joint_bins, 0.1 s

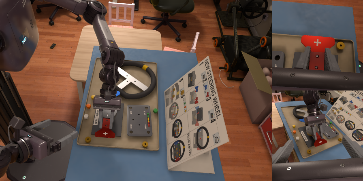R joints -7 137 -72 130 58 42 -119, 316 -326 261, 51 75 -41, 86 -45 25, 110. L joints 62 12 -85 82 -48 -8 -123, 440 -182 75, 0 -64 -77, -100 0 0, 31. Torso joints 807. Base. Camera 520 -713 919, 3 66 -75, 100 4 8

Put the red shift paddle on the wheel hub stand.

128 128 128 128 128 128 128 255 128 128 128 128 128 128 128 102 128 128 128 128
